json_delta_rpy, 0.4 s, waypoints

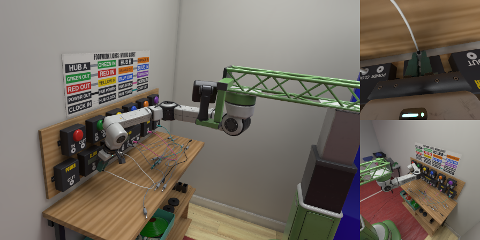R 907 261 109, 43 1 -91, -1 100 0, 11. Base. Camera 210 1095 753, 32 -89 -33, -92 -37 9

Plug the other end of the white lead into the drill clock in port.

{"arm": {"position": {"x": 13.3, "y": 0.3, "z": 0.0}, "grip": 0.00}}
